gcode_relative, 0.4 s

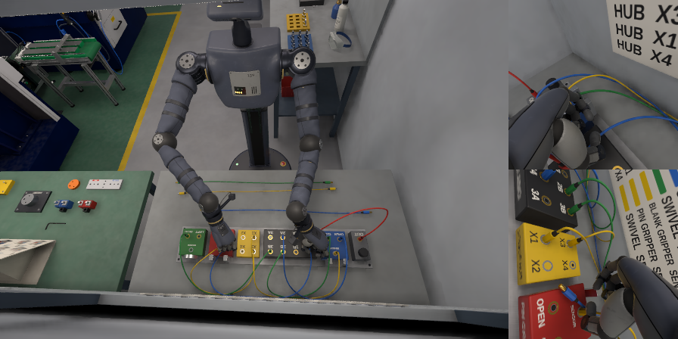R 709 -86 95, 25 -23 -94, 70 71 1, 10, tips 17 29 107, 18 65 108, 6 43 74, -10 40 66, -22 39 59. L 740 264 98, 34 -12 -93, -33 -94 0, 9, tips 17 -30 106, 18 -64 108, 7 -44 75, -10 -40 66, -22 -39 59. Base. Camera 891 113 1053, -49 -8 -87, -4 100 -8

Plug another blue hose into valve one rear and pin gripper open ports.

T1 G91 G1 X0.9 Y1.1 Z-32.9 A0.0 B0.0 C-0.5 S10.0
T2 G91 G1 X-1.7 Y-0.5 Z-30.3 A0.0 B0.0 C0.0 S9.4
